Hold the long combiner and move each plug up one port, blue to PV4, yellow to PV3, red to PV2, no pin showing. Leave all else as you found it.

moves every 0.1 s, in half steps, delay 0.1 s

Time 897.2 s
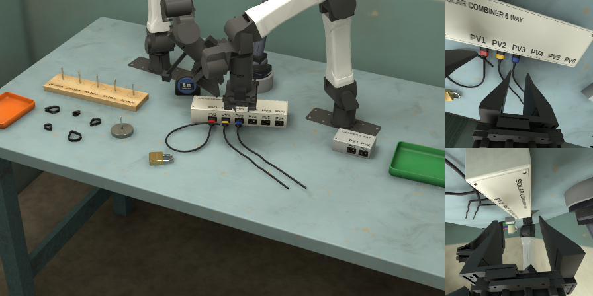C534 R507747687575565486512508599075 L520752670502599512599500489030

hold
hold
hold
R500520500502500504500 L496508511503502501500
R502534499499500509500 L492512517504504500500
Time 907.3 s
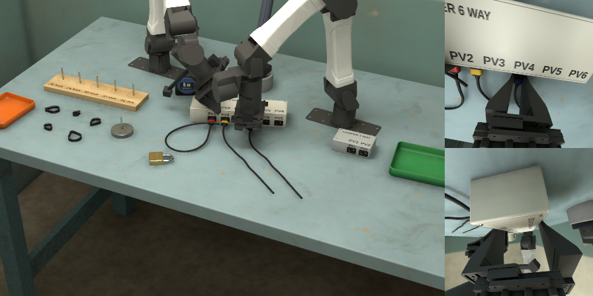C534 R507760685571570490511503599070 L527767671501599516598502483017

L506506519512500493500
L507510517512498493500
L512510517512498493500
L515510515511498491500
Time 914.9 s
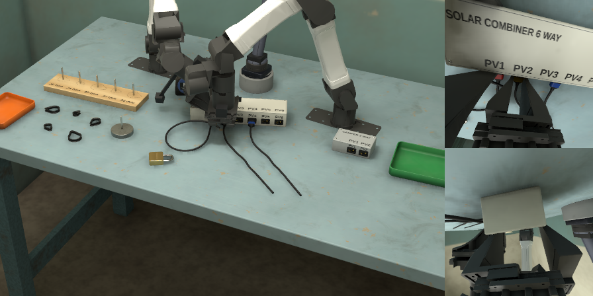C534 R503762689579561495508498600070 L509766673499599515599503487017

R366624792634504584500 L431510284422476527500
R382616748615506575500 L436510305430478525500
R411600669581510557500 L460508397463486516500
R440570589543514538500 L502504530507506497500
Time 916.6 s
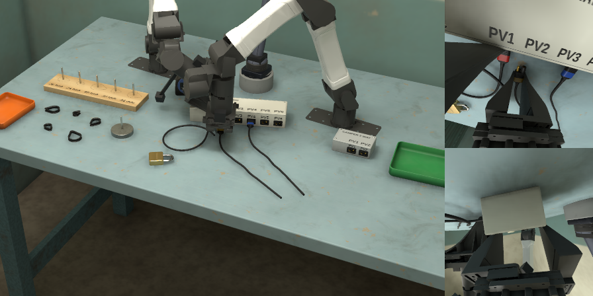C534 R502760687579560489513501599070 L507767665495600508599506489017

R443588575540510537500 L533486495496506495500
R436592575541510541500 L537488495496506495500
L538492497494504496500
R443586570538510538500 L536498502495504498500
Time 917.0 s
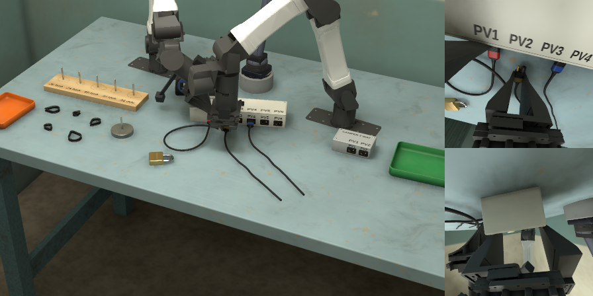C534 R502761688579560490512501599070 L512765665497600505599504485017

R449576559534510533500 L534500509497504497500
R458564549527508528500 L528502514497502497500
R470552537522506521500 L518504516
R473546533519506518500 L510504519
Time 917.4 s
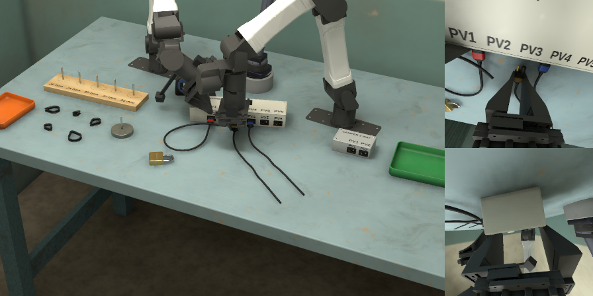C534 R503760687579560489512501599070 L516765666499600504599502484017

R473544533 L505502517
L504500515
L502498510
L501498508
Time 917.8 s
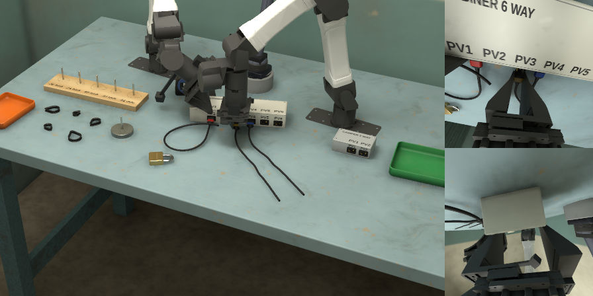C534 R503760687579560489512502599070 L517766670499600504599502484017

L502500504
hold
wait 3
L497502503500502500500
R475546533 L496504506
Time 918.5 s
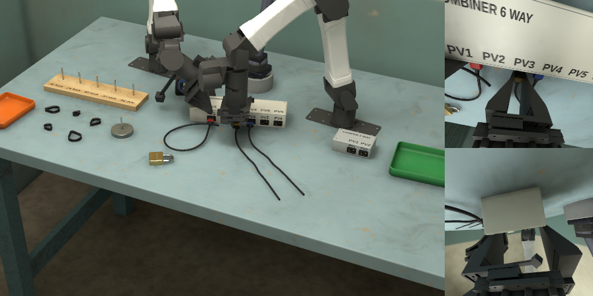C534 R503760687579560489512502599070 L517766670499600504599501483017

R473546529519506518500 L498504510501504497500
R470546526517508519500 L502502514
R470546522515508520500 L504500515504504498500
R467546510509510522500 L508498525509504496500
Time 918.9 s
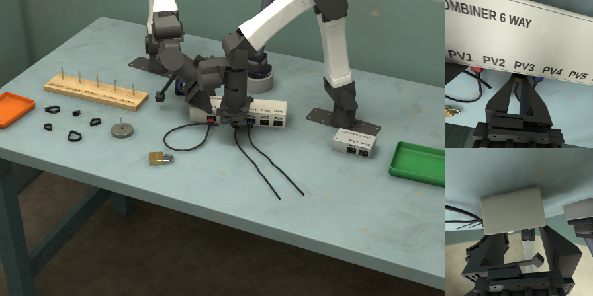C534 R502760686579561488513502599070 L518766672501600504598500482017

R452540470496518530500 L524492555522506491500
R437536434479524537500 L539486586537506484500
R434534426477526538500 L540486589539506483500
L540486589
R436532427
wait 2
R454538485500514526500 L516498543518504492500
R470542532519506518500 L498506505502502499500
R472544542522504517500 L495508498498500501500
hold
R469546535 L504502509504502498500
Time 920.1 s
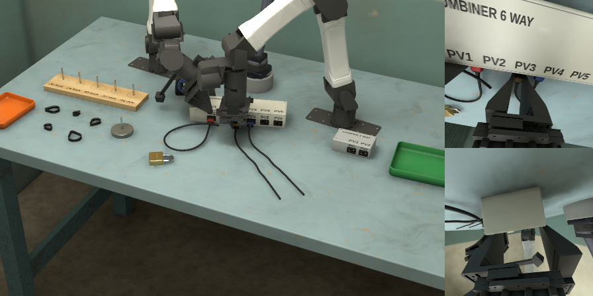C534 R502760687579560489512501599070 L517767670500600502598501482017

R468546531519506520500 L506502515506502498500
R465546526518508521500 L507502517507502497500
R465546519516508522500 L510500518509502496500
R463546516514508522500 L510496519510502498500
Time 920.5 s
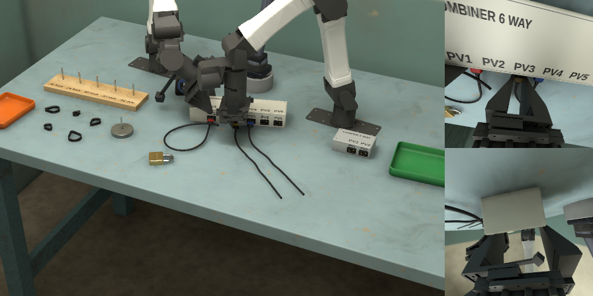C534 R502760687579560489513502599070 L517767671500600503598500482017

R462546512512510523500 L513492520511500500500
L513488520
L511486521509502501500
L506486524
L501488523510504498500
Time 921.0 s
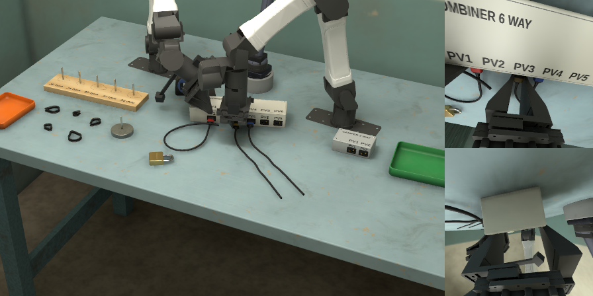C534 R502760687579560489513502599070 L518767671499600503598501482017

L501490523
L501494523511504495500
L501498523
L501502523511502495500
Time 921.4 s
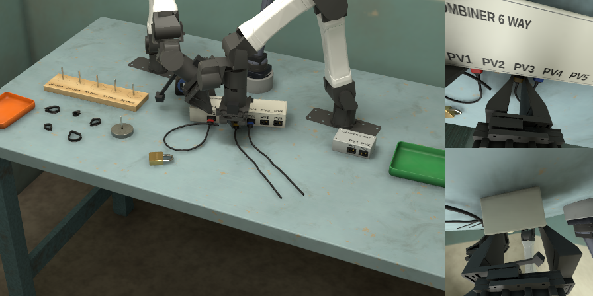C534 R502760687579560489513502599070 L517767672500600504598500481017

L502504521510502493500
L504508520512500493500
L508508518
L514506518511498495500
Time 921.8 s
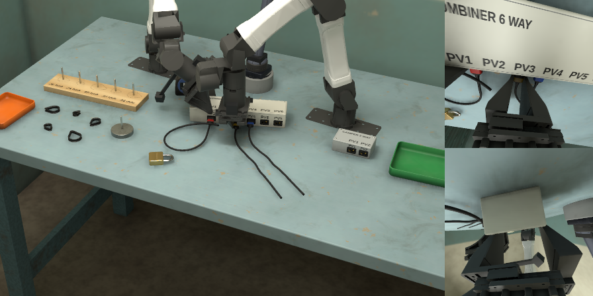C534 R502760687579560489513502599070 L517767671502600505598499482017

L514504518
R459546507508510525500 L515498524512500497500
R445542473496518530500 L525488553523504492500
R431540440483524536500 L534480579535506490500
R429538435479526537500 L534478585536506487500
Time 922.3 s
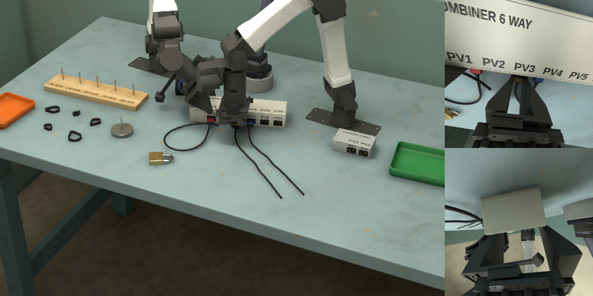C534 R502760686579560489513502599070 L518767672502600506598499481017

R430538434 L534478584536506487500
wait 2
R400552414473534553500 L548474608539504485500
R372562389464544568500 L565468636544502481500
R357542348446552571500 L577458665559502475500
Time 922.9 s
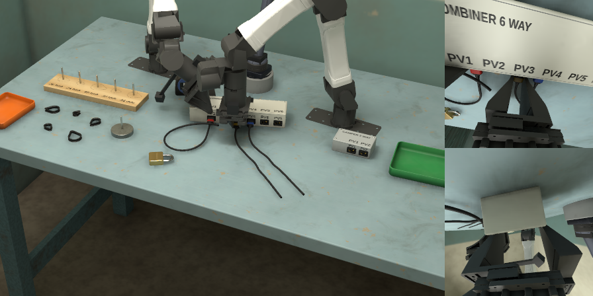C534 R501761686578561488513502599070 L518766673500600503599500483017

R350516307429560572500 L588448691575506468500
R343500286418564572500 L594444704583510465500
R342490274411566573500 L594442705
R345498286418564572500 L590448694577512467500
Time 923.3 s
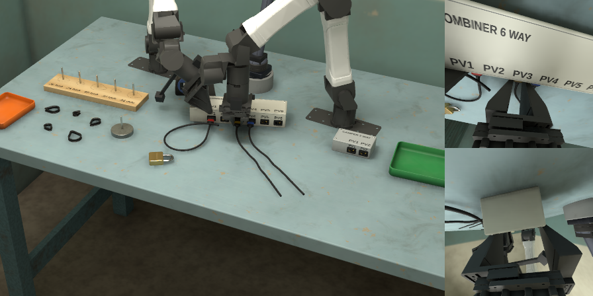C534 R501761686578562487514503599070 L519766675500600500599500485017

R349508299424560572500 L584454686574514469500
R350510301426560571500 L585454683584510468500
R354516312430558569500 L582454676592508467500
R378540367453546564500 L564468640576508474500
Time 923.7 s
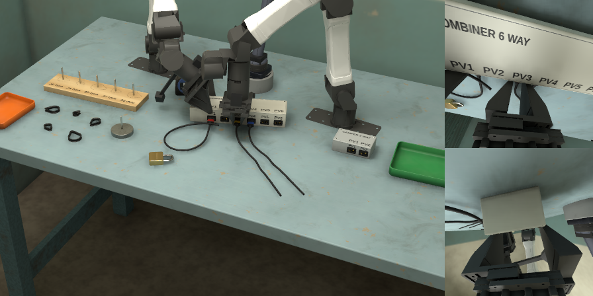C534 R501761686578562488514503599070 L519766675499600494599500485017

R405560432479532553500 L540482594551508482500
R442554486502518534500 L515492541527506493500
R471544528519506518500 L497496497506504499500
R476542536522504517500 L493498490501502502500
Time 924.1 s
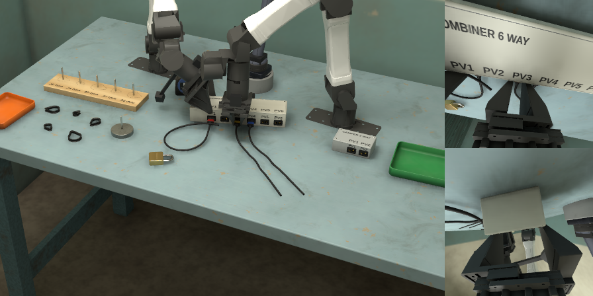C534 R502760687579560489513501599070 L518766674498600494599501484017

R475544537 L496496491
R474544535520504517500
hold
hold
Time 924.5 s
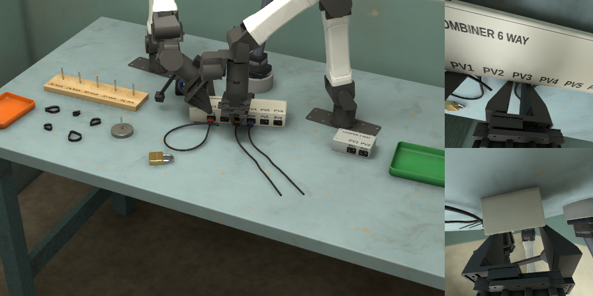C534 R502760687579560489512501599070 L518766673498600494599501484017

R488518512509502507500 L498496496500502500513
R500494496499500498510
R503492492497498497500 L497488497506502499500
R501494493496498500500 L493478499512500497500
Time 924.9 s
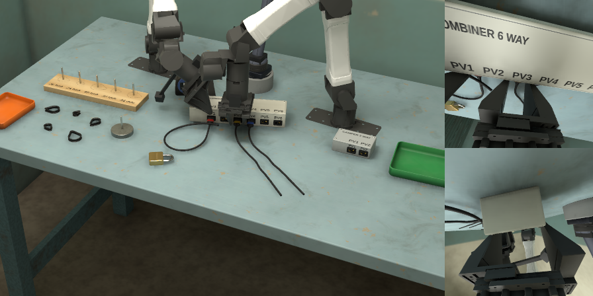C534 R503759687580559489512502599075 L517766673498600494599501484030

R493494494 L483472501516500497500
R484492494 L474470505520500496500
R477492497 L459474507524500496500
R472494501497498499500 L447478508526498495500
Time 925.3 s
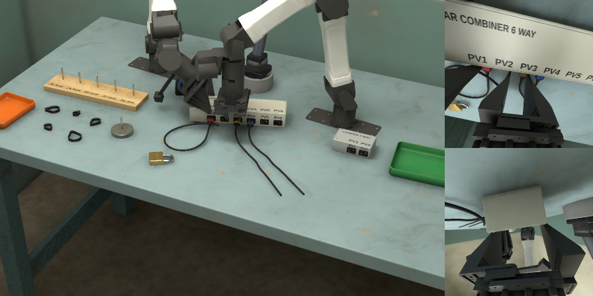C534 R501759686580559489512503599075 L514762673499600503599501484030

R469500504500498500500 L440488506523498497500
R469504504 L440496508514498498500
R473506503502500499500 L449502507508500499500
R477504501 L459506505
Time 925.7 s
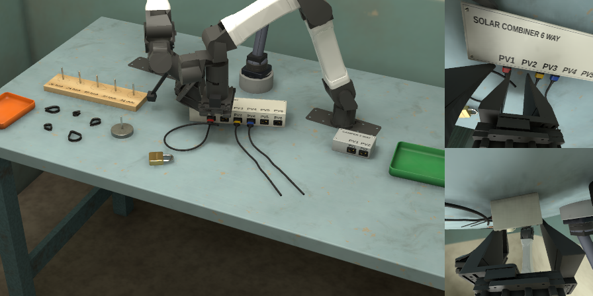C534 R495760687580559490511502599075 L504760675501599515599501485030

R485502500 L469506504
L481506506
L488504503
L494502502
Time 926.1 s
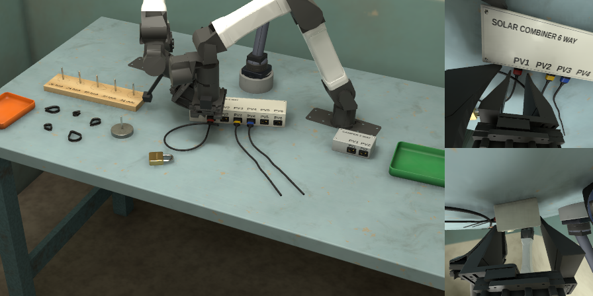C534 R494760688580559490511502599075 L500760675501599516599501485030

hold
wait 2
R498500501500502500500 L500508511504500500500
R495500504 L502518519509500501500
R495500504 L503526518508500499500
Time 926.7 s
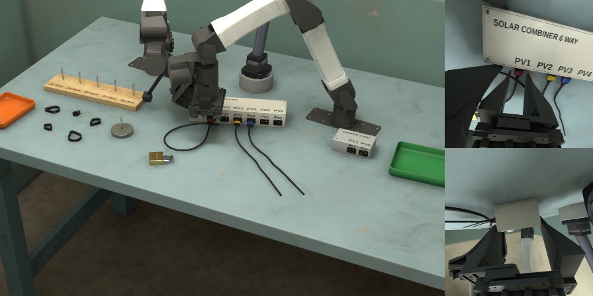C534 R493760688580559490511502599075 L499761676500599517599502485030

R497500503498502501486 L505530511
R501498502 L504528505
R499500503500500500500 L502524499
R495508504503500503500 L498516496500500500500
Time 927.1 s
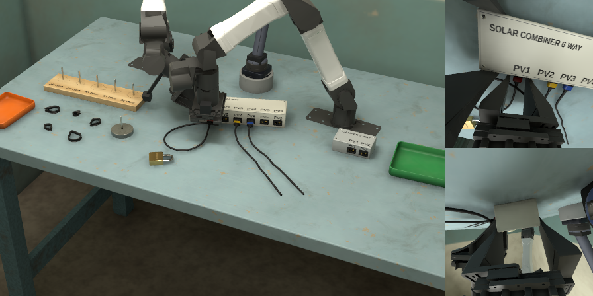C534 R493760688580559489512502599070 L500765677501598519599502485030

R491518510506500508500 L495512493
R482530519513502514500 L497510493
R474540526517504519500 L497508493
R475542528 L498508494500500500500
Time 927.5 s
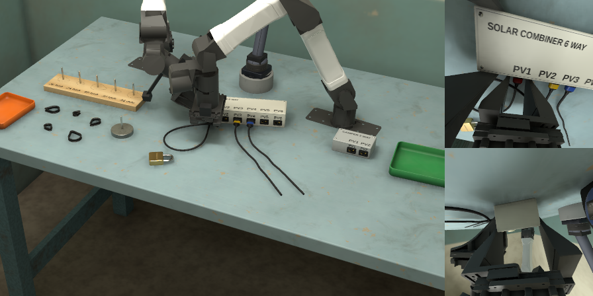C534 R493760688580560489512502599070 L500765676501598519599502484030

R474542526
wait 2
L503520492499500498500
L508528492498500496500
L508526494
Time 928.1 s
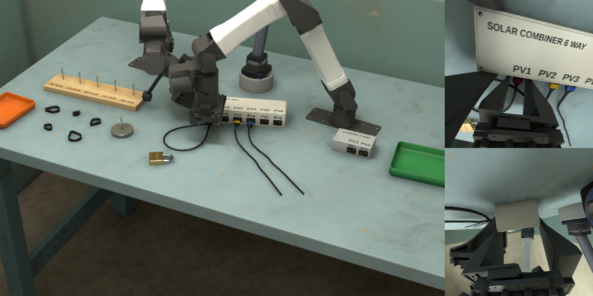C534 R493761688579560489512502599070 L500766676501598519599503484030

hold
L507516495
L506514498
L505512496
hold
L505514496499500498500
hold
L506514498
L506514498498500496490
L507514495498500496490
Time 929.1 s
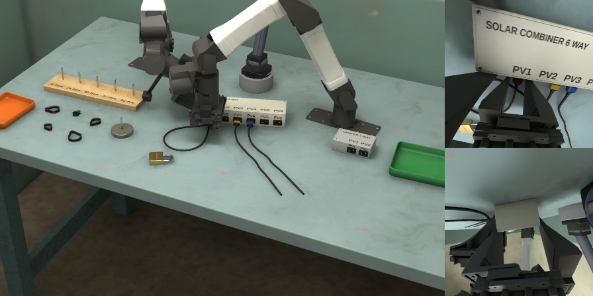C534 R493761688579560489512502599070 L500766677500598520599503484026

L508514494498500496490
L507514497498500496490
L507514497498500494491
L507514497498500494491
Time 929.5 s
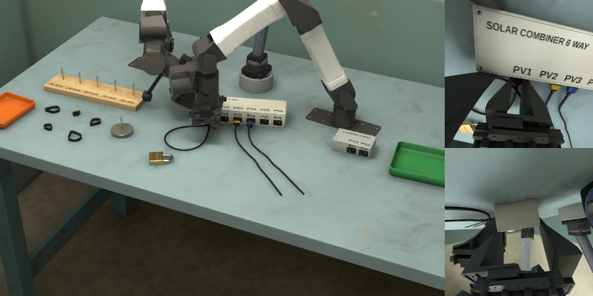C534 R493761688579560489512502599070 L500766677500598520599504484017

L507514495498498496491
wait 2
R445584619557504541500 L481516434475494507500
R417616703596502561500 L455516375454486515500
R403622746615500570500 L443516335441482521500
R394622771625498575500 L435516302432478525500
R393616774625498575500 L432516285428476529500
R398612761619498571500 L431516282428474529500
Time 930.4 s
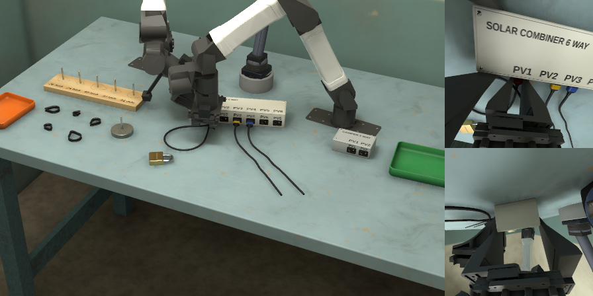C534 R493762691579561492512498599070 L499767674499598518599504484017

R422600699592500557500 L443516322440478523500
R450584628559502542500 L458516372457484516500
R473550555524502527500 L472514414472488510500
R492520492497500512500 L482510449483492507500
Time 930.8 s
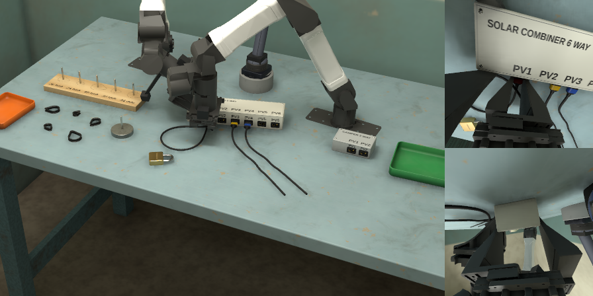C534 R492761688579561489514500599070 L498767673498598519599505484017

R502502480489498505500 L484508457485494506500
R508498483489496500500 L483510460
R499516503499496509500 L483508461485494506500
R489538520510498518500 L482506464487494506500
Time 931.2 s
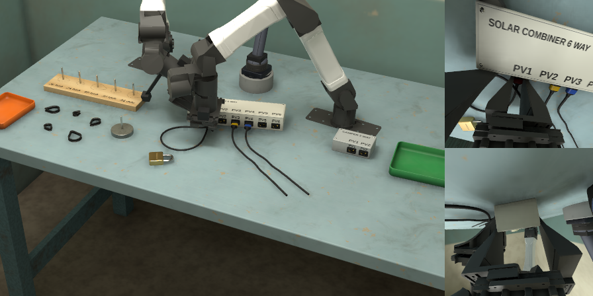C534 R492761686579560486516502599070 L498766673498598520599505484017

R487542525512498519500
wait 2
R479560572534500523500 L471508438476494510500
R471580621558500529500 L463512414463494511500
R459594668583502536500 L454512387452492514500
R447602712604502545500 L445512361441492519500
R441602754624500547500 L433512322432486525500
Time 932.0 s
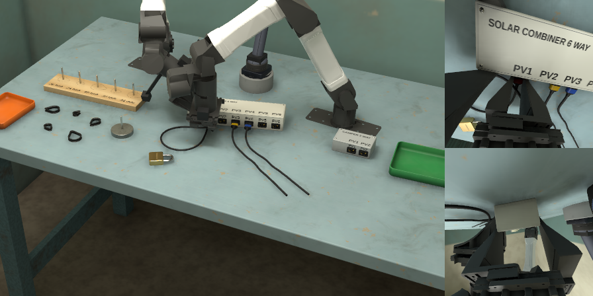C534 R493761688579561488515500599070 L498767673499598519598504483017

R437596786639500549500 L422512288424482530500
R438590792640498549500 L418512268423478533500
R439586779634498549500 L419514265425474534500
R449582711602500541500 L431514308440476528500
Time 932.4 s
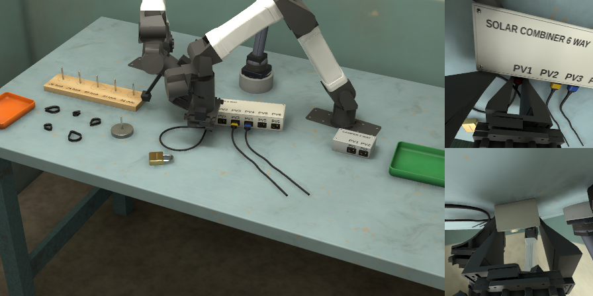C534 R493762689579561490515497599070 L497767671500598519598504479017

R465572637566500528500 L447514362454482520500
R481544567530498520500 L467508418471488513500
R494516507500496511500 L481502460483492507500
R505502491491494504500 L485502470487492506500
R511496491490492502500
R502516510499494509500 L484502468
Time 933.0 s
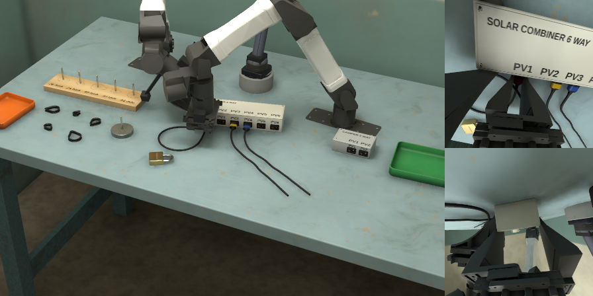C534 R492760685578561485516503599070 L497766672501598522598504480017

R491536530511496515500 L485500470
R486540534513496516500 L483500470488494507500
R488540533
R488540533
hold
R488542542518496516500 L481500465486492508500
R481560582537498521500 L472502440474492511500
R474576628563498525500 L464504411461490517500
R467586677587500530500 L452506383448488520500
R460592728610502533500 L443506352436484523500
R458586773633500537500 L431504312426480530500
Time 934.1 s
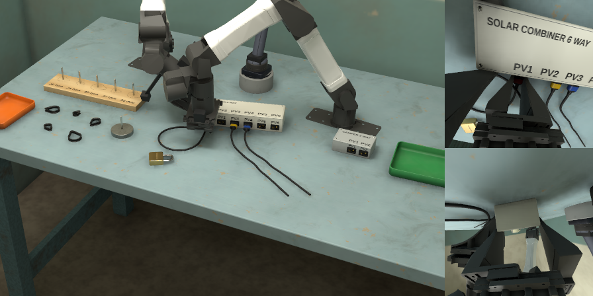C534 R492761687578562488516499599070 L497767671501598520598503480017

R457576806648500537500 L420502273417476535500
R456574815653498537500 L415502251415474536500
R456570799647500537500 L414504248418472537500
R464570731611498531500 L428506296435476532500
R472566643569500525500 L465504413470488517500
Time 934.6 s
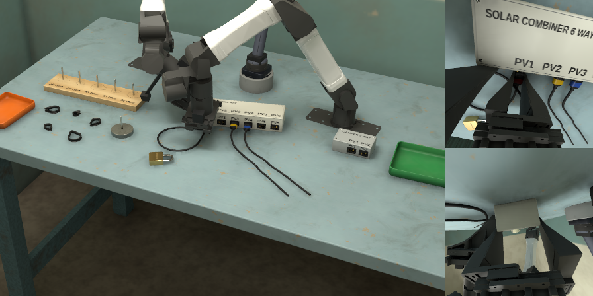C534 R493761690578561491515496599070 L492767656492600505598509483017

R477548549526502519500 L504498561513504494500
R485526480495502513500 L524494618533512486500
R495512463486500508500 L525494605529510487500
R499502468486500504500 L516494558517504493500
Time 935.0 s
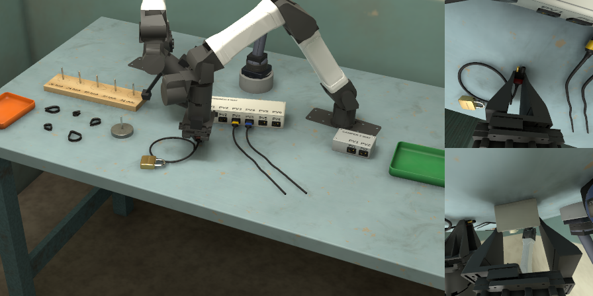C534 R493761688578561489514501599070 L493767659494599509598508483017

R490520487498500512500 L507494521506500498500
R479542507510502518500 L502492510503500501500
R477546512510502519500
hold
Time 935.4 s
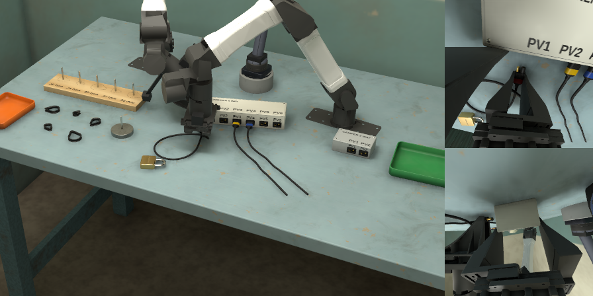C534 R493761687578561488514502599070 L495767666497599516598506481017

hold
R470556530518504523500 L508492499500500500500
R462568549527506528500 L518486497
R453578559531506532500 L528484495499500498500
R448586566535506537500 L535484491
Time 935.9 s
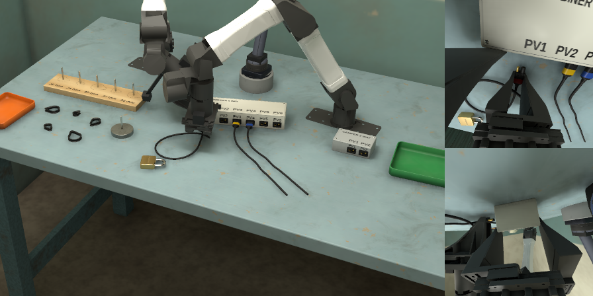C534 R493761687578562489514501599070 L497766666498599516598506481017

R448586566 L539490490499498498500
R447584564 L541494495
R455576556531506532500 L537500504501498497500
R461566547527506528500 L532502513501498497500
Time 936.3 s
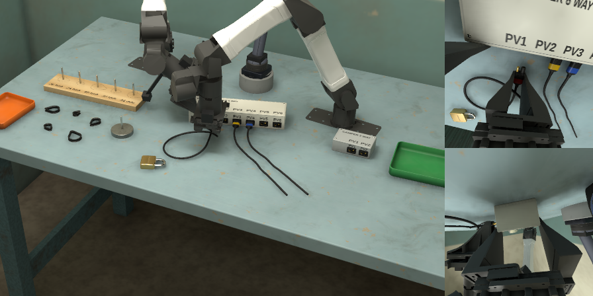C534 R493761687578562489514501599070 L503764665499599516598504482017

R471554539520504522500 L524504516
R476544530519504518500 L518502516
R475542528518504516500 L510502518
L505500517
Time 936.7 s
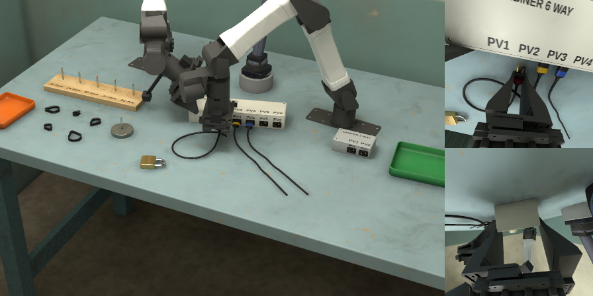C534 R493761687578561488514501599070 L507765668500599517598503483017

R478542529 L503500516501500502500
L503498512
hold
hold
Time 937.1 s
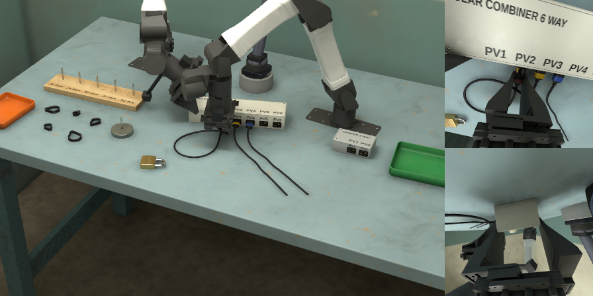C534 R493761687578561488514501599070 L508766670499599517598504483017

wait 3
L496502506502500499500
R477540527516504517500 L495506509
R476540525 L497504512502502499500
R475540522514504518500 L503502516504504498500
